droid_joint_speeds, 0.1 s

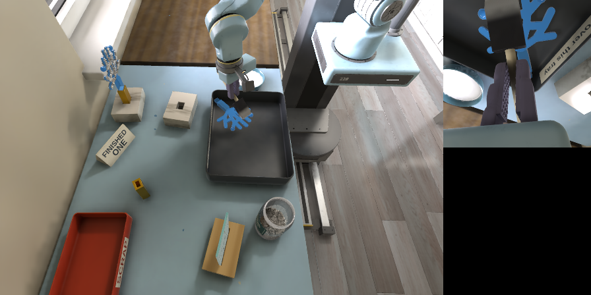R joints 71 44 19 89 -21 60 69, 375 -469 97, 12 12 -99, 66 -75 -1, 9. Torso joints 485. Base. Camera 865 -498 614, -51 0 -86, -2 100 1

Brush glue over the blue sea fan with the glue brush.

[-0.05, 0.08, -0.01, -0.11, -0.05, 0.07, -0.05, 1.00, 0.000, 0.000, 0.000, 0.00]
